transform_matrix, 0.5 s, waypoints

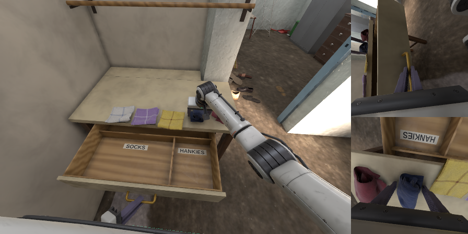R 666 -69 797, 37 0 -93, -1 100 0, 89. L 240 177 658, 73 -41 -55, -61 -1 -79, 11. Base. Head 6 49. Camera 149 7 1354, 66 7 -75, 10 -100 0
right matrix: -0.929 -0.007 0.369 0.666 -0.006 1.000 0.004 -0.069 -0.369 0.002 -0.929 0.797; gripper: 0.089
left matrix: -0.323 -0.607 0.726 0.240 -0.910 -0.010 -0.414 0.177 0.259 -0.794 -0.550 0.658; gripper: 0.011
base: 0.000 0.000 0.000
head: 0.099 0.850

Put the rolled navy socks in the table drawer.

right matrix: -0.926 -0.008 0.377 0.664 -0.006 1.000 0.005 -0.070 -0.377 0.003 -0.926 0.798; gripper: 0.074
left matrix: -0.325 -0.613 0.720 0.230 -0.911 -0.003 -0.413 0.181 0.256 -0.790 -0.557 0.659; gripper: 0.000
